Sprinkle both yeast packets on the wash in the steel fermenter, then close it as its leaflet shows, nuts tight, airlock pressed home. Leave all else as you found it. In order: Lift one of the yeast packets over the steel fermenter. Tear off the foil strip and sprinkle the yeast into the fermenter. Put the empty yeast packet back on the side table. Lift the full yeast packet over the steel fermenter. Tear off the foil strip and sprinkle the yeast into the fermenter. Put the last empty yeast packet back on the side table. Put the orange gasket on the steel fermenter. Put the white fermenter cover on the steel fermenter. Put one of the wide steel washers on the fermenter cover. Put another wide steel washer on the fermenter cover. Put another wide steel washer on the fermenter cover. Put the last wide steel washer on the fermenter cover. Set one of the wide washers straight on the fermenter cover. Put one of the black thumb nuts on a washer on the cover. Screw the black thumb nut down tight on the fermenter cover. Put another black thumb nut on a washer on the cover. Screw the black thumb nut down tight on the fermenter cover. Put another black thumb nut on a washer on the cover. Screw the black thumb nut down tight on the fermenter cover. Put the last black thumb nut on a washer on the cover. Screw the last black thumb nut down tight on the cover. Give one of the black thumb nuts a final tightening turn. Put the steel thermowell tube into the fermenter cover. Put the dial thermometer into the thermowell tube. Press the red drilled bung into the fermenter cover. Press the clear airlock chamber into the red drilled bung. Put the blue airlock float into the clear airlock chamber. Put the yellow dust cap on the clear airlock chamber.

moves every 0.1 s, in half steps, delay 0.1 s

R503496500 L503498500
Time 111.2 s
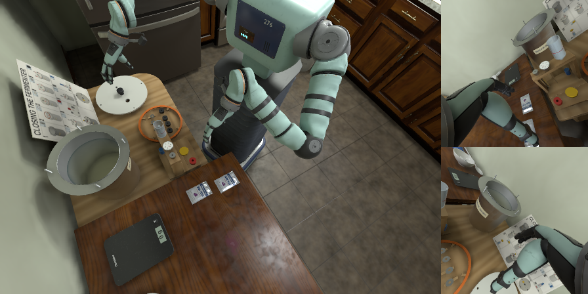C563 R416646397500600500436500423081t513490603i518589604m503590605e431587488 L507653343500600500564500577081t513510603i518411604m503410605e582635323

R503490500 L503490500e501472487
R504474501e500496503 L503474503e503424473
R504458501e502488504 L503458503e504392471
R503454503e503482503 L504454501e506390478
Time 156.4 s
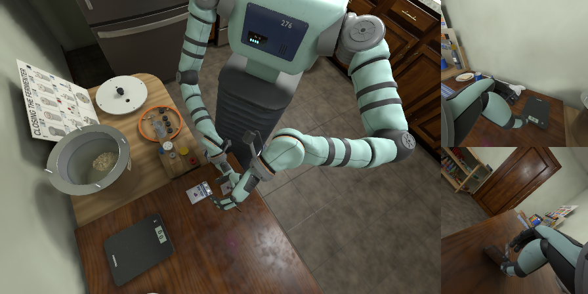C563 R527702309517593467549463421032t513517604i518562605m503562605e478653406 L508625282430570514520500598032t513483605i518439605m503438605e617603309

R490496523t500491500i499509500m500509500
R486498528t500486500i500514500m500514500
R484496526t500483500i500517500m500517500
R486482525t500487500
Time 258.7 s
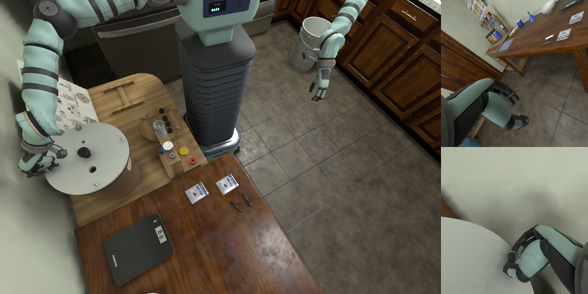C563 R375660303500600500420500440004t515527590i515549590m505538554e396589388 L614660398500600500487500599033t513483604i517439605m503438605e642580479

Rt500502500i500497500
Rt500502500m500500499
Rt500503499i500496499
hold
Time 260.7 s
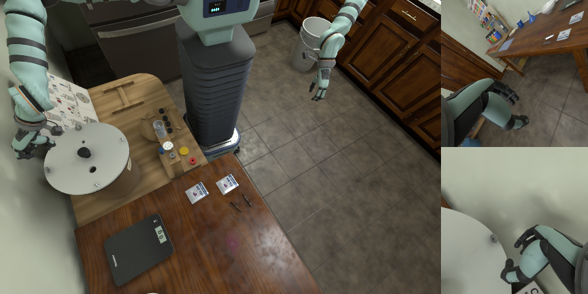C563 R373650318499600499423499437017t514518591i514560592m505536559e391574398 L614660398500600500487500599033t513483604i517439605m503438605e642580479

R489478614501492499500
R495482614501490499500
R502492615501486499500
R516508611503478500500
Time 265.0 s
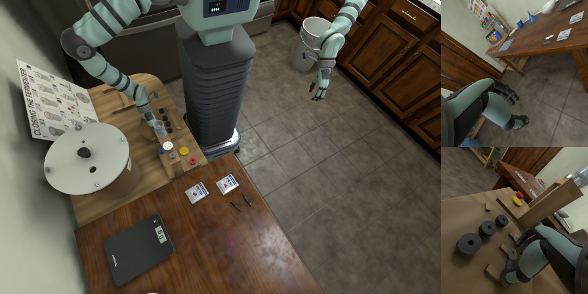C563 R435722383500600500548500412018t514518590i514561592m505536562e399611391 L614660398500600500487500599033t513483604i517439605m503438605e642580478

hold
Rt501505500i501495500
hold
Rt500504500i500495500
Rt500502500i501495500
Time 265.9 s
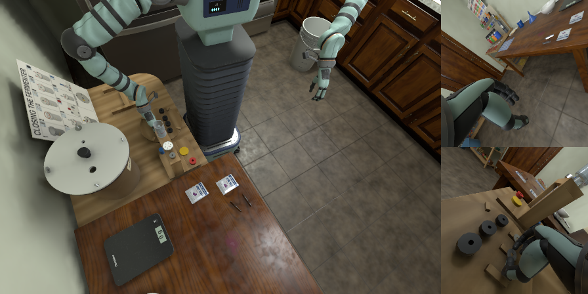C563 R435722383500600500548500412009t514522591i515552592m505536562e399611391 L614660398500600500487500599033t513483604i517439605m503438605e642580478

R499490501t500503498m500500497
R500472500t500504499i500497499
R500452497500502500500t500502499m500500497
R500434492501504499500m500500497
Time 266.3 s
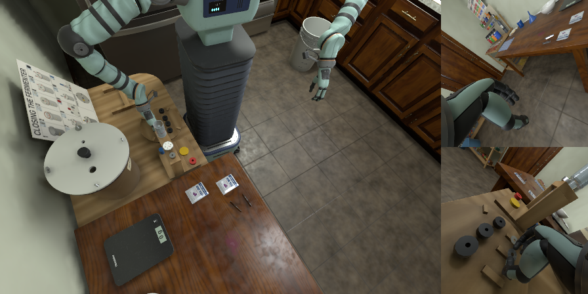C563 R435717382500600500547500412009t514523591i515553592m505536559e397606391 L614660398500600500487500599033t513483604i517439605m503438605e642580478

R497418479500508500500e484428499
R497408465500512500500e485414502
R498406458500514500500e482414514
R496404456500514500500t500503498e484414521 Le501500499
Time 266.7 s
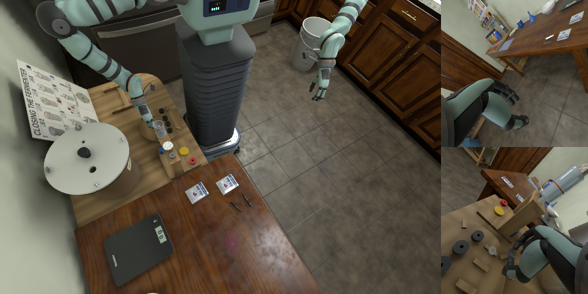C563 R435700376500600500541500409009t515523591i515553592m505536557e394593392 L614660398500600500487500599033t513483604i517439605m503438605e642580478

R496404456500514500500i501495498m500501499
R496404456499514499500m500501498
R496404456499514499500
R496404456500514500500
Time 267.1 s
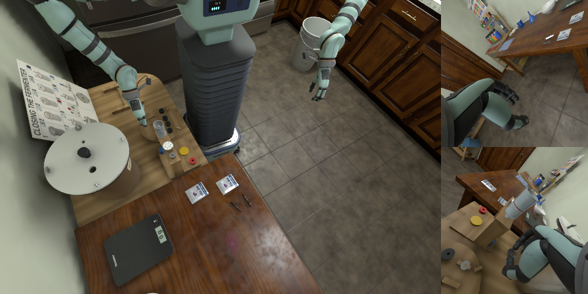C563 R434680367500600500531500405009t515523591i515553592m505537556e391574398 L614660398500600500487500599033t513483604i517439605m503438605e642580478

R495404455500514500500m500500499
R495406452500514500500
R493412445500514500500
R489420434499514499500
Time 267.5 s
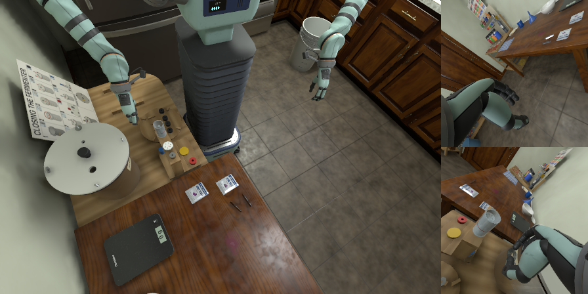C563 R433657354500600501520501402009t515523591i515553592m506537554e389561411 L614660398500600500487500599033t513483604i517439605m503438605e642580478

R485434424500516500500
R478448416500516500500
R477462409500514500500t500502499i501496499
R474476404500512500500t500501499m500500501
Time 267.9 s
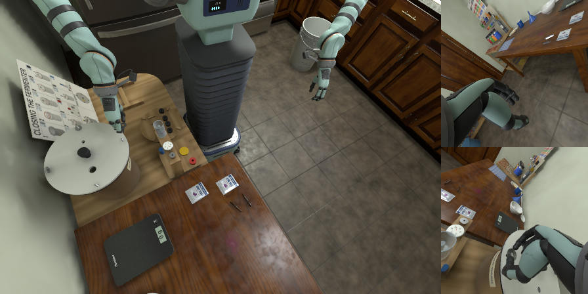C563 R429646335500600501509501400009t515523591i515553592m506537554e390561408 L614660398500600500487500599033t513483604i517439605m503438605e642580478

R471492404500512500500t500502499
R471504404497512500500i500496498
R468510404497510500500t500503498i500495497
R468512404499510501500
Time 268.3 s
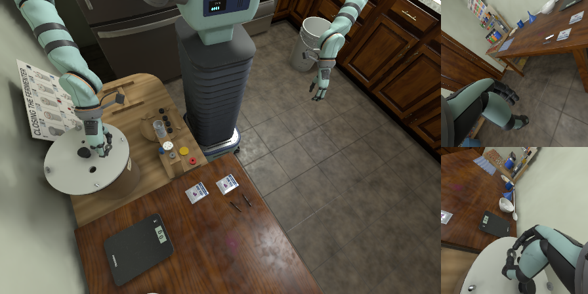C563 R423646316501600501501501400009t515523591i515553593m505537555e392565399 L614660398500600500487500599033t513483604i517439605m503438605e642580478

R471514412499510501500m500500499
R475512423499508501500e535530446
R480510439499506501500e534524453
R485506457499506501500
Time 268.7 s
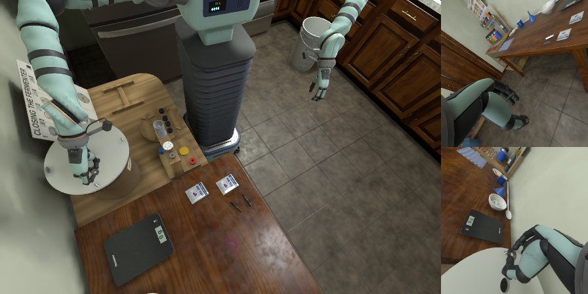C563 R417649297501600501495501400009t515523591i515553592m506537555e399573386 L614660398500600500487500599033t513483604i517439605m503438605e642580478

R489502477
R495500493
Rt500501499i501496498m500500501
R500498503499500501500
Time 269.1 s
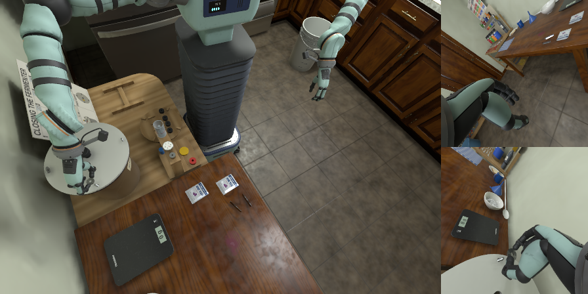C563 R416650292501600501493501400009t515523591i515553592m506537555e402576382 L614660398500600500487500599033t513483604i517439605m503438605e642580479

Rt499501499m500500502
hold
hold
hold
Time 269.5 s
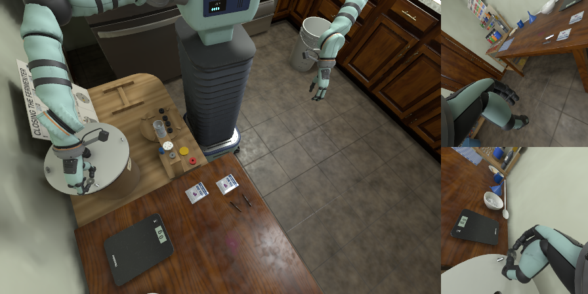C563 R416650292500600500493500400009t514523591i515553592m505537556e403576382 L614660398500600500487500599033t513483604i517439605m503438605e642580478

R500510503
R499524501
R499526501
R499522501
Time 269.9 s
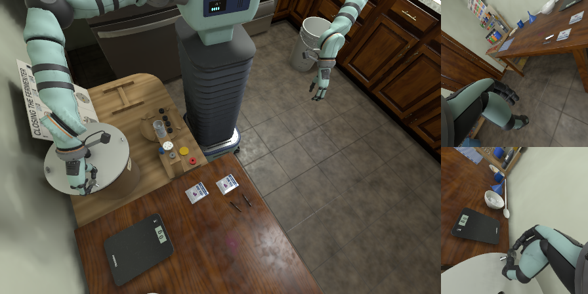C563 R416653292500600500493500400009t514523591i515553592m505537556e403577381 L614660398500600500487500599033t513483604i517439605m503438605e642580478

R500516503
R500508503
R500502503
hold
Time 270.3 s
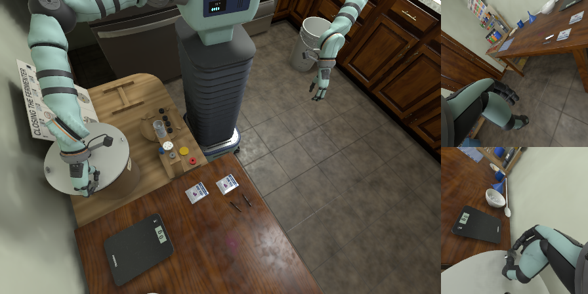C563 R416657292500600500493500400009t514523591i515553592m505537556e404580380 L614660398500600500487500599033t513483604i517439605m503438605e642580478

hold
R500502503
R500508503
R500510503
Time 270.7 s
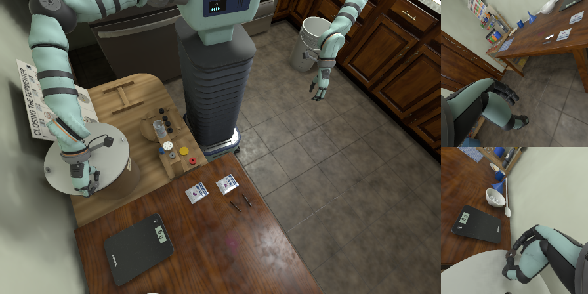C563 R416658292500600500493500400009t514523590i515552592m505537556e404580380 L614660398500600500487500599033t513483604i517439605m503438605e642580478

R500510503
hold
R500502503
Rt501502500i500498500
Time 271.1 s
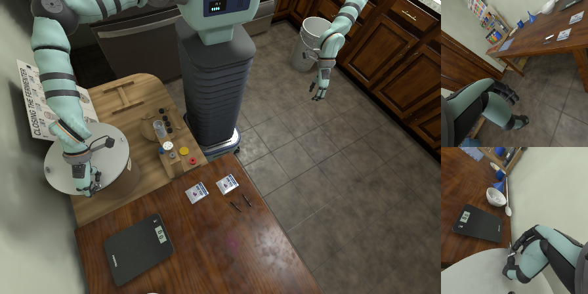C563 R416660292500600501493501400007t514524590i515550591m505537556e404581379 L614660398500600500487500599033t513483604i517439605m503438605e642580478

Ri500498500
Rt501504501i500497501m500499506
Rt500504501i500496501
Rt500504501i500496501
